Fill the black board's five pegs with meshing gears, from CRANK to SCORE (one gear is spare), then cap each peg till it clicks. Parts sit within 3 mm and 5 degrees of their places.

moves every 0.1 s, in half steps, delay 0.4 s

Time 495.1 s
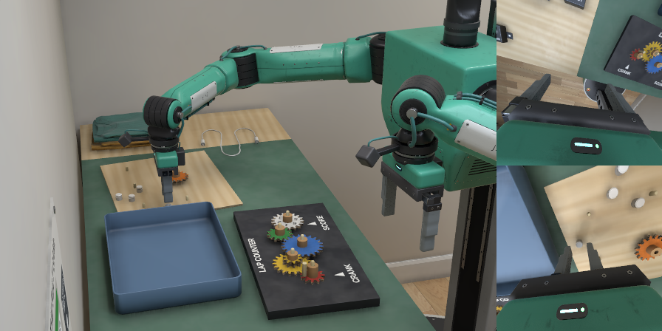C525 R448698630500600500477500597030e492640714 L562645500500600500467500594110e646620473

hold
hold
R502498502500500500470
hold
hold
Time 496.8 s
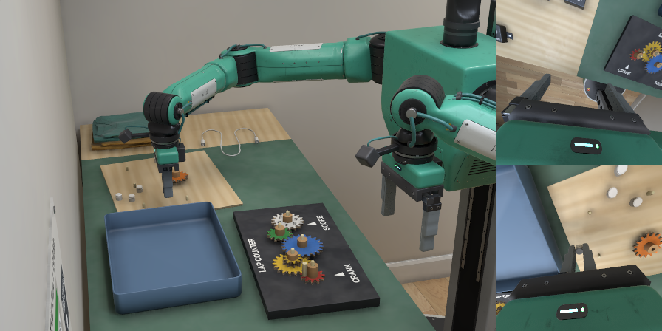C525 R449692629500600500477500597015e492639714 L562645500500600500467500594110e646619473

R578494427
R580496429
R580494429498500500500
R580494427
R578494427
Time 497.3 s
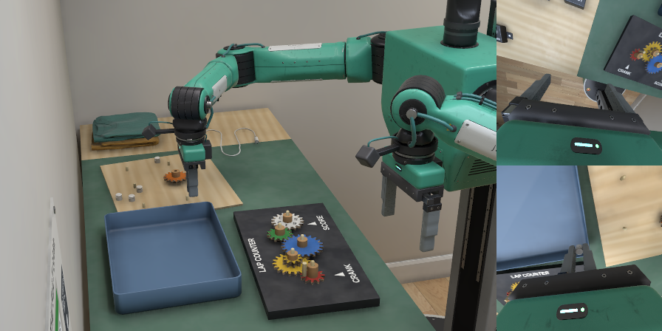C525 R468685611500600501477499597015e489636704 L562645500500600500467500594110e646619473

R578494427
R580494427
R580494429
R578494429
R578494427
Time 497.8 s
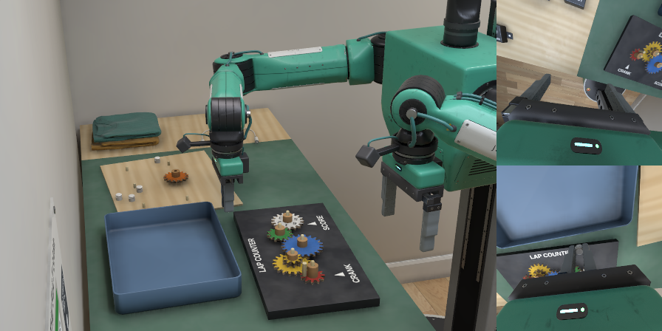C525 R489684591500600500477500597015e488637687 L562645500500600500467500594110e646619473

R580494427
R577494431
R573496434
R566500441
R556506450
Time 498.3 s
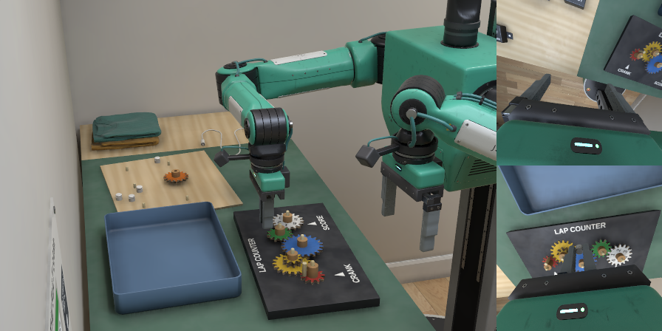C525 R510683571500600501477499597015e491636665 L562645500500600500467500594110e646619473

R544512462
R530518474
R519520485
R509516493
R504510501
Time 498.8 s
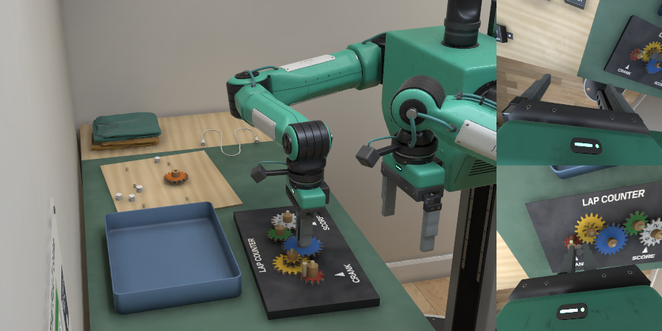C525 R527684554500600501477499597015e499636645 L562645500500600500467500594110e645619473

hold
hold
hold
hold
hold
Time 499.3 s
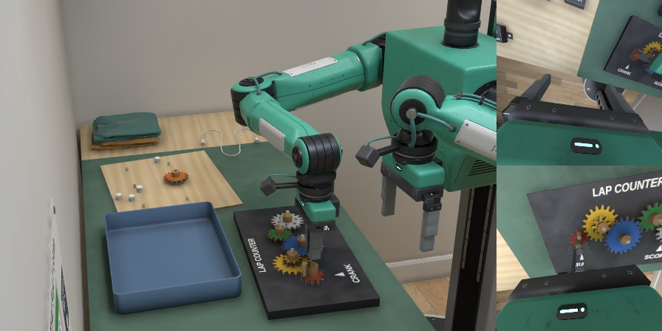C525 R530688551500600500477500597015e501638640 L562645500500600500467500594110e645619473

hold
R502500502
R500504500
R500506500
R502508502
R501508504
R501508504
R502508502
R502510502
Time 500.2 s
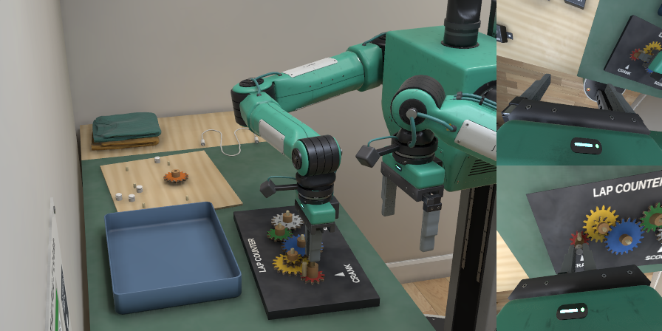C525 R530689551500600500477500597015e501639640 L562645500500600500467500594110e645619473

R502510502
R502508502
R502512502
R502514502
R500498502
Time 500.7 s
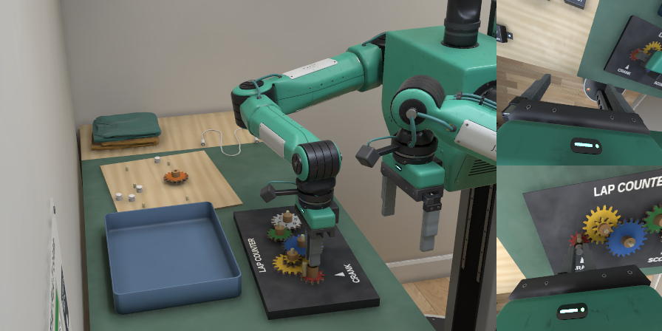C525 R530692551500600500477500597015e502640640 L562645500500600500467500594110e645619473

hold
hold
hold
hold
hold
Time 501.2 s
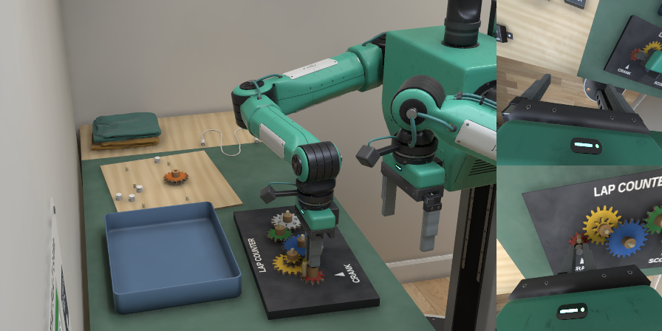C525 R530692551500600501477499597015e502640640 L562646500500600500467500594110e645619473

hold
R502496502
hold
hold
hold
R502496502500500500513
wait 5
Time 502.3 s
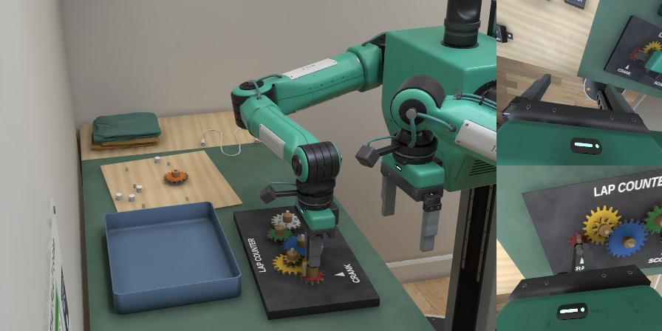C525 R530692551500600501477499597015e502640640 L562645500500600500467500594110e645619473

R502480502
R497464504
R483458518498500502500
R464462537
R441476556
R425492568
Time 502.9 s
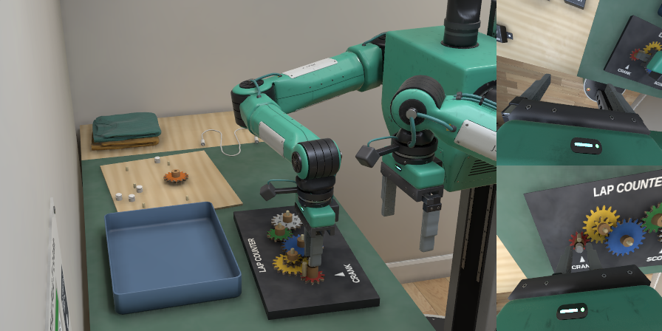C525 R530689551500600501477499597028e501639640 L562645500500600500467500594110e645619473

R418498573
R420498573
R420498573
R420498573502502500500
R420498573
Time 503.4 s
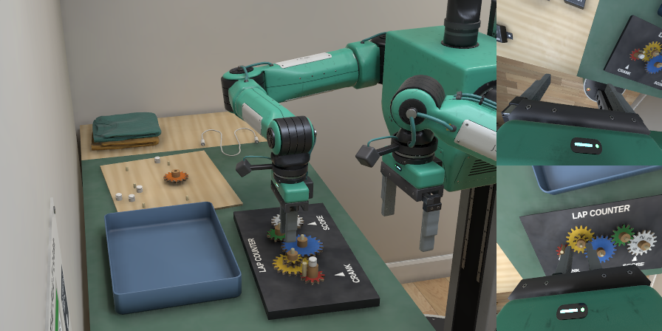C525 R516684563499600499477500597028e495636653 L562645500500600500467500594110e645619473

R420498573
R420496573
R420496573
R420498571
R420498571
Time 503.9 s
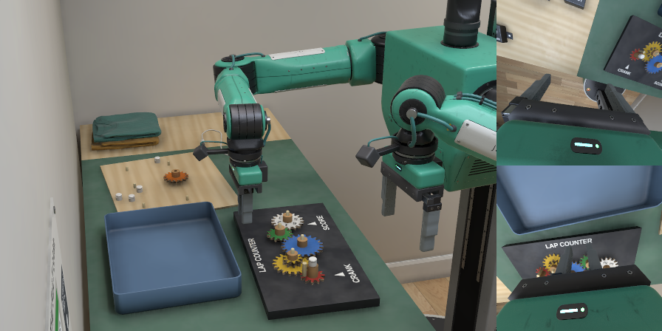C525 R494684582500600500477500597028e489635674 L562645500500600500467500594110e646619473

R420498573
R420498573
R420498573500502500500
R420498573500502500503
R420498573
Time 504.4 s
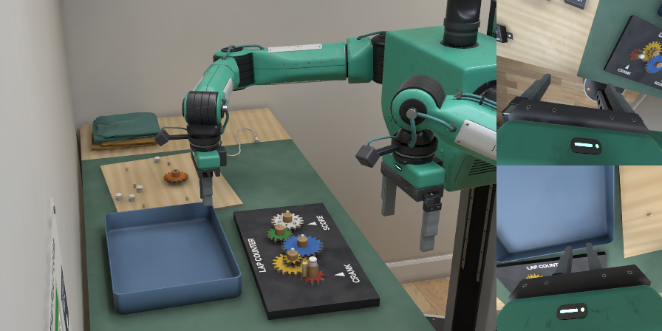C525 R472683601500600500477500597028e488634693 L562645500500600500467500594110e646619473

R420498573
R420498573
R422500573
R427504570
R432510562
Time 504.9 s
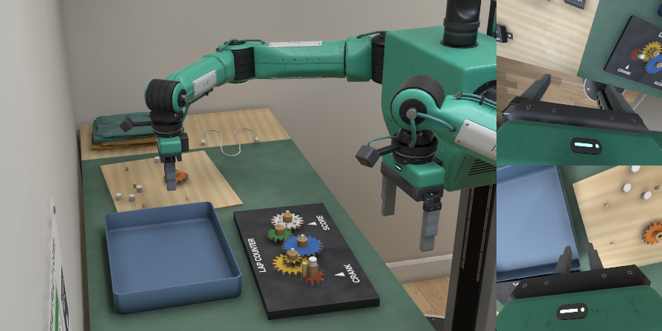C525 R450683620500600499478501598031e489634705 L562645500500600500467500594110e646619473

R444520552
R455528542502502500500
R471532528
R485532516
R495526507
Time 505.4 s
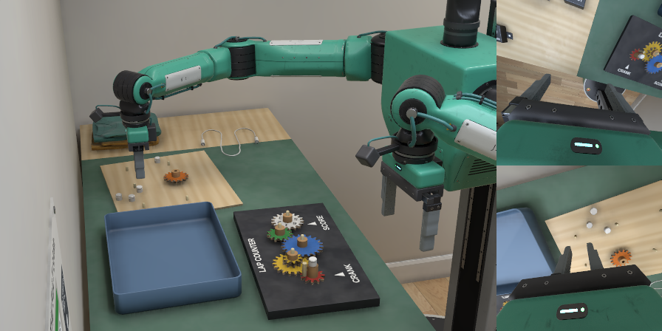C525 R430685638500600499478501598031e490633711 L562645500500600500467500594110e646620473

R497516504
hold
R502500500
hold
hold
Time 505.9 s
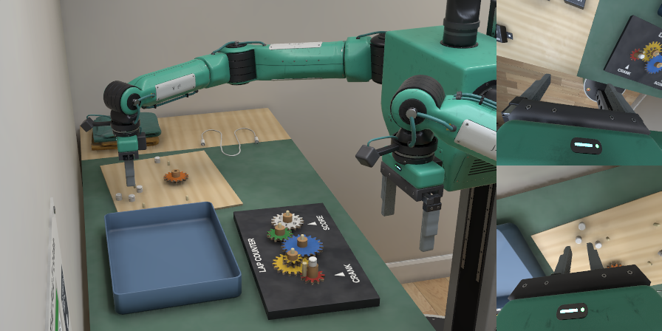C525 R424693643500600500479500598031e491636710 L562645500500600500467500594110e646620473

R502498502
hold
hold
hold
R502498502
R501498504
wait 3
R502510502
R502522500
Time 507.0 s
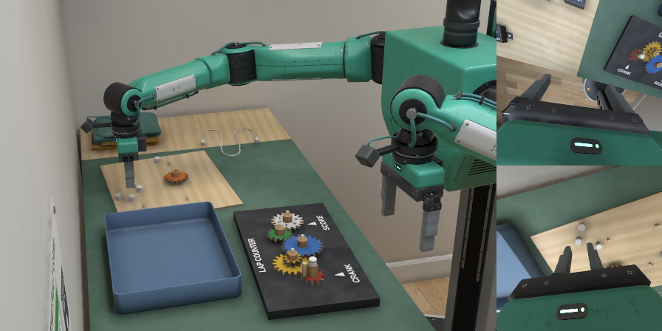C525 R424693643500600500479500598031e491637710 L562645500500600500467500594110e646620473

R500530500
R500532500
R502532502
R502526502
R502516502
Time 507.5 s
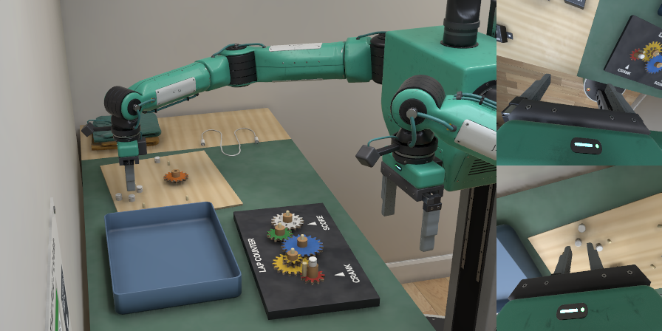C525 R424697643500600500479500598031e491638710 L562645500500600500467500594110e646620473

R502510500
hold
hold
R502498502500500500469
hold
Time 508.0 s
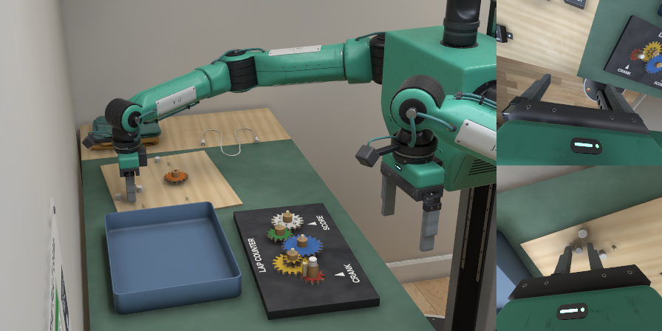C525 R424704643500600500479500598031e491641709 L562645500500600500467500594110e646619473

hold
hold
hold
hold
R502488502
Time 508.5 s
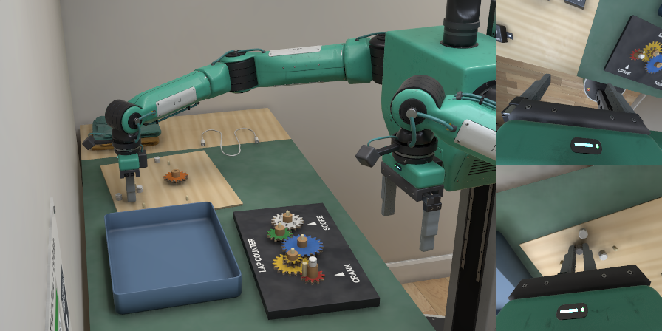C525 R424704643500600500479500598015e491642709 L562645500500600500467500594110e646620473

R502472502
R504450501
R509430497
R525426482
R551440459
R571462444500498500500
R581482435
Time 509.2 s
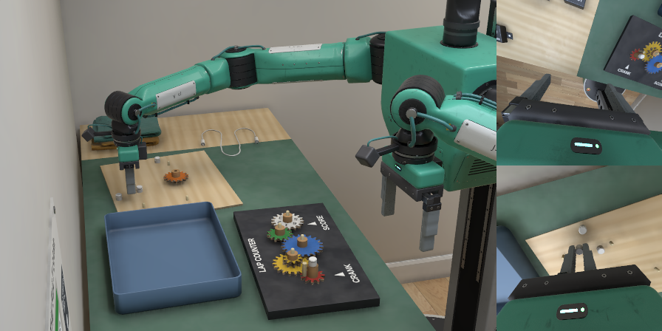C525 R424697643500600500479500598015e491639710 L562645500500600500467500594110e646620473

R583492432498500500500
R585496432
R585496434
R585496434
R585494432
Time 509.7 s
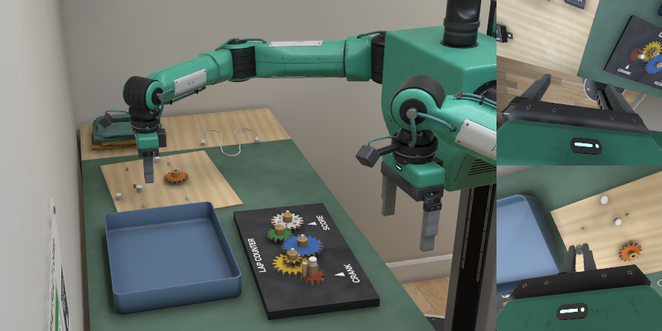C525 R440686630499600500478500598015e490634710 L562645500500600500467500594110e646620473

R585494432500498500500
R585494432
R583496434
R583496434
R585496434
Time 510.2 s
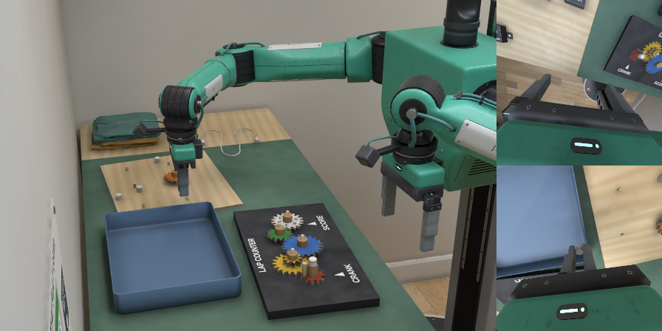C525 R463685611499600500478500598015e489635703 L562645500500600500467500594110e646619473

R585494434
R585494434498500500500
R585494432
R585494432
R583494436498498500500
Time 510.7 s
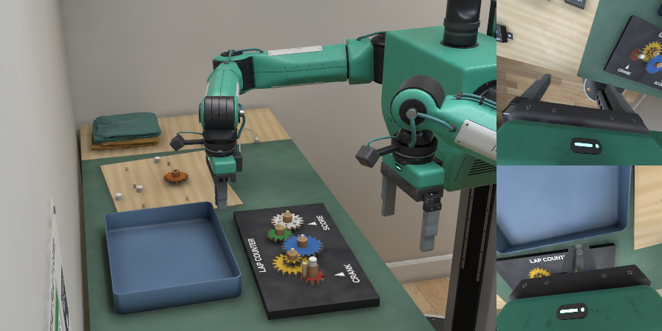C525 R488684590499600501478499597015e488636684 L562645500500600500467500594110e646619473

R578496439
R569500446
R560506454
R546512464
R534520475
